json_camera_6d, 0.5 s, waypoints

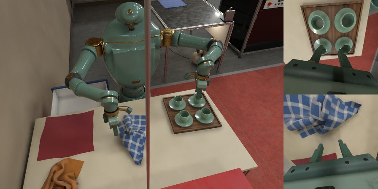R -137 181 1038, 4 77 64, 25 61 -75, 51. L 321 -4 1150, 2 72 69, 13 -69 71, 50. Base. Camera 1774, -2 -72 -69
{"right": {"position": [-0.137, 0.181, 1.038], "rotation": [0.967, -0.193, 0.165, 0.250, 0.612, -0.751], "gripper": 0.051}, "left": {"position": [0.321, -0.004, 1.150], "rotation": [-0.991, -0.080, 0.108, 0.133, -0.690, 0.712], "gripper": 0.050}, "base": [0.000, 0.000, 0.000]}

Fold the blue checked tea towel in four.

{"right": {"position": [-0.139, 0.149, 1.112], "rotation": [0.939, -0.254, 0.229, 0.342, 0.648, -0.681], "gripper": 0.051}, "left": {"position": [0.135, 0.060, 1.160], "rotation": [-0.996, -0.045, 0.078, 0.088, -0.695, 0.714], "gripper": 0.050}, "base": [0.000, 0.000, 0.000]}
